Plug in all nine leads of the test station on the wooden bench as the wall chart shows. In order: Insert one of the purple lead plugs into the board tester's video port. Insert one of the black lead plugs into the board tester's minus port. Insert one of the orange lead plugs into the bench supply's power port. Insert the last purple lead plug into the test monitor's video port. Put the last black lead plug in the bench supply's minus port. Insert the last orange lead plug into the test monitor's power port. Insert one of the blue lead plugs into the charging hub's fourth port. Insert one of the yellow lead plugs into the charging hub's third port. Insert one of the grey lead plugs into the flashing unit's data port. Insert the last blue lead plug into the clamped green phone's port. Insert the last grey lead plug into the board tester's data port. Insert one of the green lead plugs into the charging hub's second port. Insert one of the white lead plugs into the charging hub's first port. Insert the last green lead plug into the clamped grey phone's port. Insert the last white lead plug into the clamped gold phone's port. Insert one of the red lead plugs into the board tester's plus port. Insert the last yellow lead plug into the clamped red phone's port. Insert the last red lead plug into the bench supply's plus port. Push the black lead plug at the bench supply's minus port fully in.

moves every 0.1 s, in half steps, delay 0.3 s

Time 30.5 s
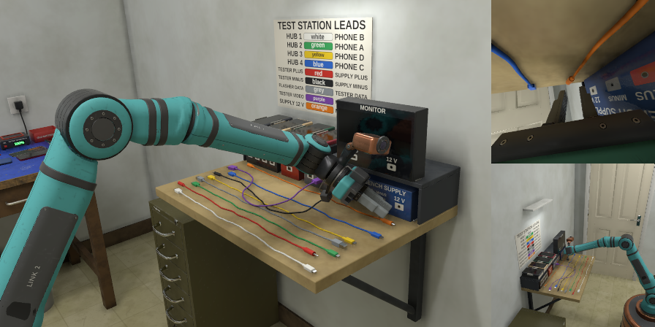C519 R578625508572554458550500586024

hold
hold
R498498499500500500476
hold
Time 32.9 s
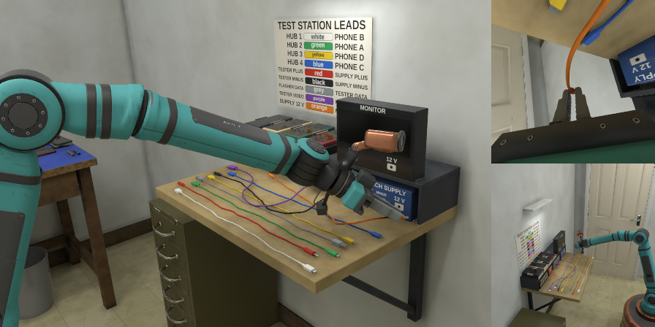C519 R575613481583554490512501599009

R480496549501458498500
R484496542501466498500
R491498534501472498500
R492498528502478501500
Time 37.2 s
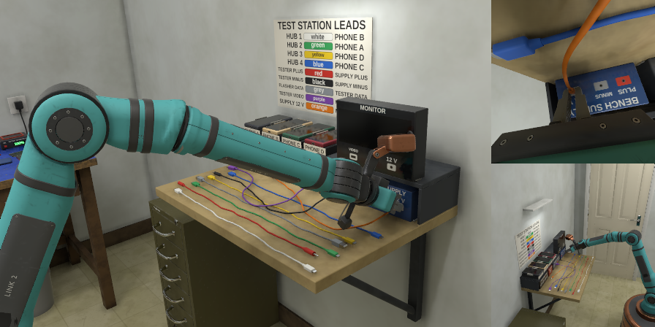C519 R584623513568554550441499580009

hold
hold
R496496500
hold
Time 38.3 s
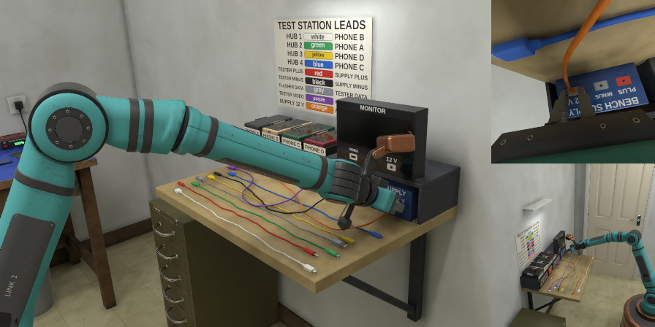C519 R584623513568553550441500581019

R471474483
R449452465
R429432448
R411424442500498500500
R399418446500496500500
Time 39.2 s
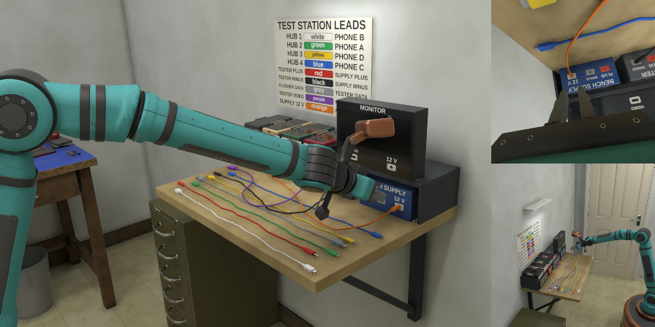C519 R568609502568552551440500580019

R395470598496462502500
R399484610498460503500
R402492616499458502500
R406498618501458503500
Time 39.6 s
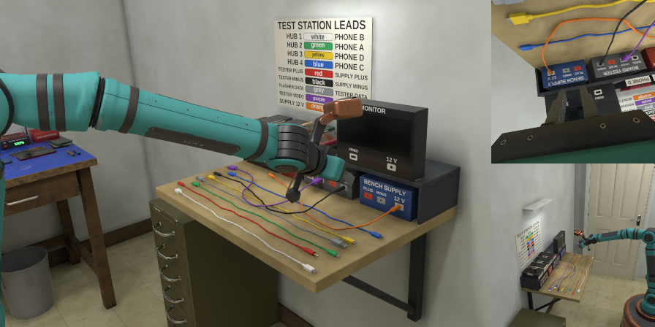C519 R552600508561555558431500572026

R407500619502456501500
R408500622502456501500
R408502622502456501500
R408502622500458500500
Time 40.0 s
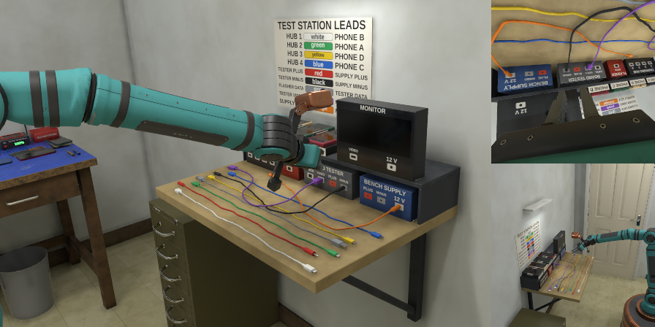C519 R536599526546556569416500555026

R407502619502458501500
R407500619502458501500
R408500618502458501500
R410502619502458501500
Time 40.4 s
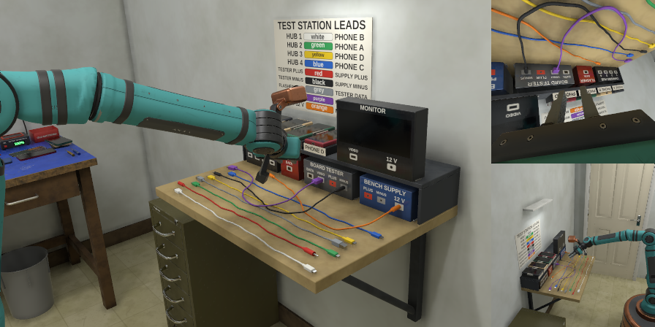C519 R519599548525556579405500531026

R410502619502458501500
R410502619502456501500
R410502619502456501500
R410502619502458501500
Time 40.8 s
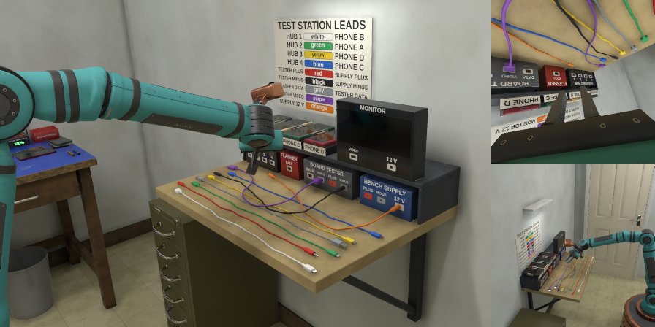C519 R505600568506556582400500508026

R417502618502456501500
R429504618502454501500
R449510616502452501500
R474514613502452501500
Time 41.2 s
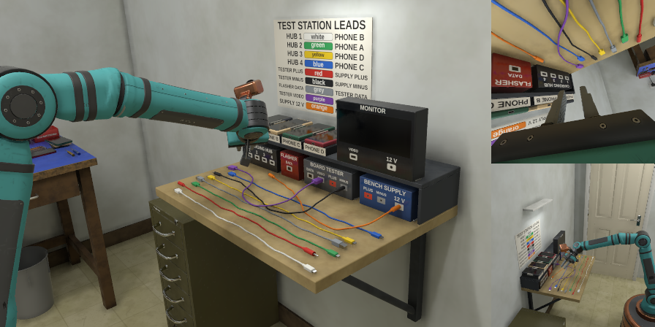C519 R490601587487556582401500484026

R492524607502452501500
R506538599502454501500
R503560584502462501500
R498580562502476501500
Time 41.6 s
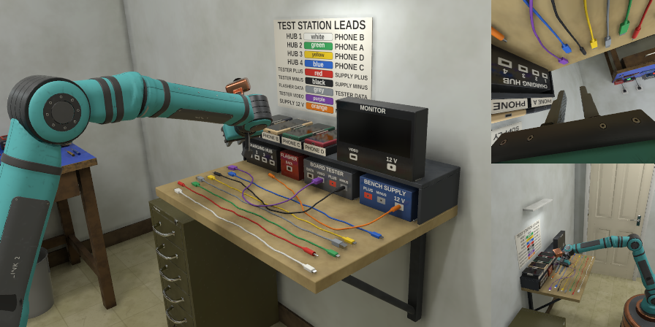C519 R483602606466556575409500459026

R492576537
R492548516
hold
hold
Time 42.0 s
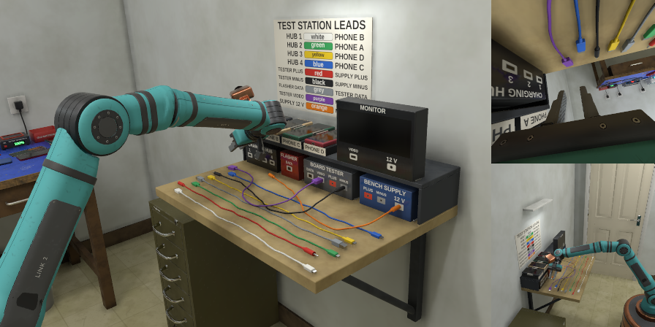C519 R483613620451556567419500441026

hold
hold
hold
hold
R501496498
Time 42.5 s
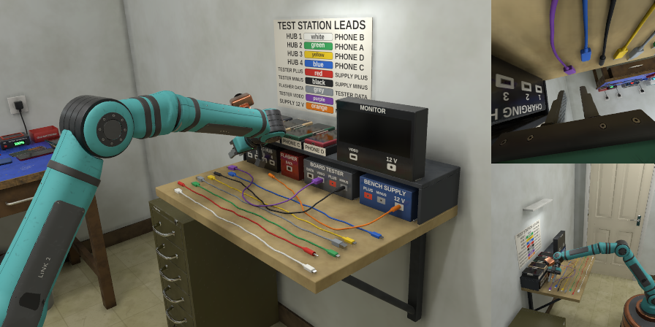C519 R482617621451556567419500441026

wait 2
R492520509500498500503
R485542521500496500500
R482556526
R485552521
R491538511
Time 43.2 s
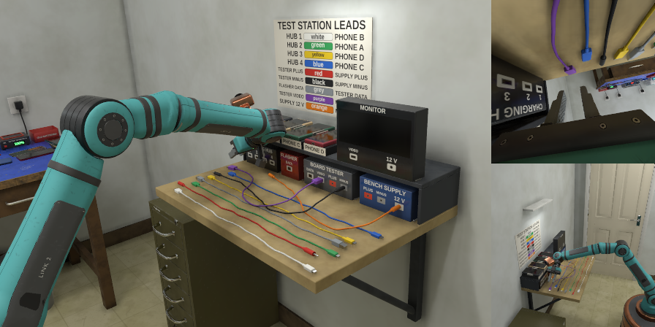C519 R483617621451556567419500441030

R495528504
hold
R499508497
R499500497
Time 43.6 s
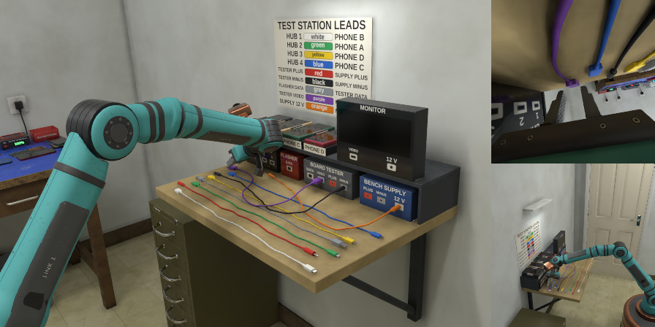C519 R480627625450556566420500440029

R499498497500498500470
hold
hold
hold
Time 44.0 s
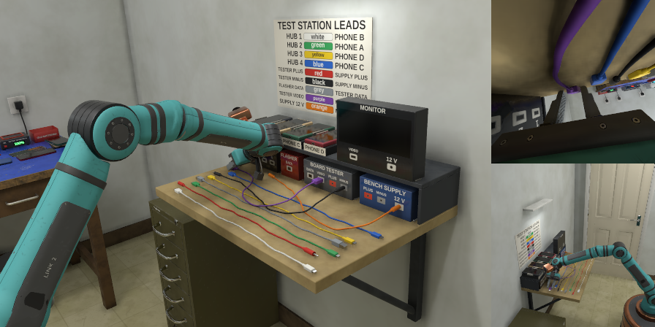C519 R480629626450556566420500440029

R499494497501502498500
R497476493501506498500
R493456489500514500500
R487440483500526500500
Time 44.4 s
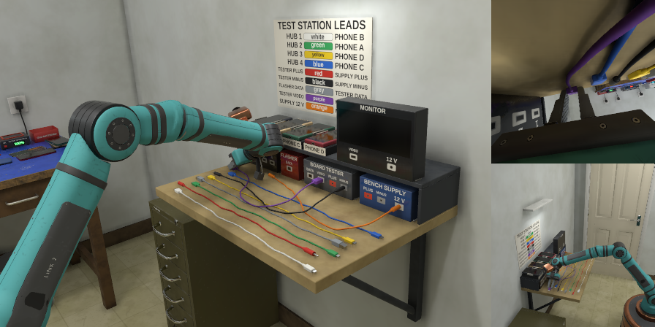C519 R480629626449556565421500439019

R482438475500536500500
R480438472501542498500
R479444469501542498500
R486460477501532498500
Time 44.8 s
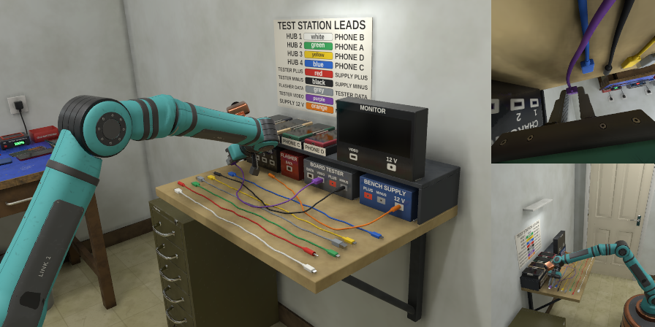C519 R479623624455556570416500446019

hold
hold
hold
R499496497
